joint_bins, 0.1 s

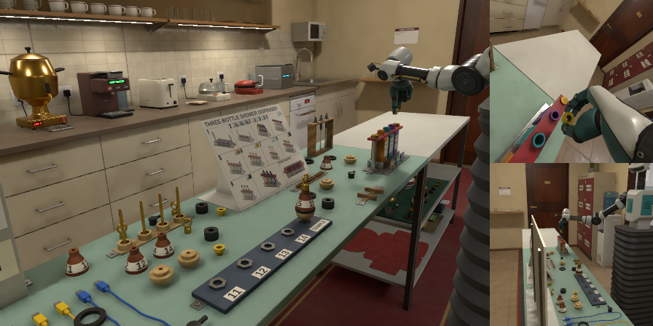R joints 40 32 52 -9 -80 64, 506 -622 220, -1 0 -100, 14 -99 0, 19, tips 16 28 125, 24 62 126, 6 62 125, -10 43 56, -22 42 51. Torso joints 459. Base. Camera 62 899 459, 60 -74 -29, -78 -62 -3

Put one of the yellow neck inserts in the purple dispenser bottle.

133 127 114 126 140 126 13 128 128 128 128 128 128 128 128 128 128 128 128 128 128 128 128 128 128 128
